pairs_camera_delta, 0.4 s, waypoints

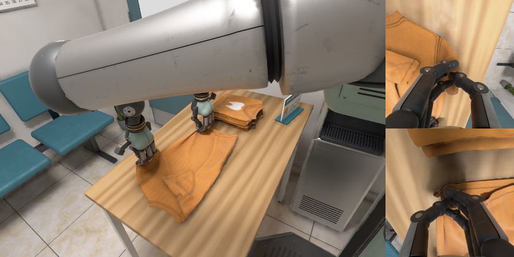R 43 -5 972, 5 78 62, 83 31 -46, 0, tips 0 -8 143, 23 -2 144, 0 7 149, -23 -6 143. L -172 106 782, 1 75 66, -83 -36 43, 0, tips 0 9 144, 23 7 143, 0 -9 149, -23 3 144. Base. Camera 618, -8 -79 -61

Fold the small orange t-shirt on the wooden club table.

R: position x=+3 y=-3 z=-4 rotation rx=+2.4 ry=-2.1 rz=+2.4 thumb thumb_x=+0 thumb_y=+11 thumb_z=-5 index index_x=+0 index_y=+0 index_z=+0 middle middle_x=+0 middle_y=-15 middle_z=-6 ring ring_x=+0 ring_y=-1 ring_z=+0 | L: position x=+22 y=-8 z=-26 rotation rx=+3.2 ry=-3.4 rz=+4.0 thumb thumb_x=+0 thumb_y=-12 thumb_z=-6 index index_x=+0 index_y=+1 index_z=-1 middle middle_x=+0 middle_y=+13 middle_z=-5 ring ring_x=+0 ring_y=+2 ring_z=-1 | base forward=+0 left=+0 turn_left=+0.0
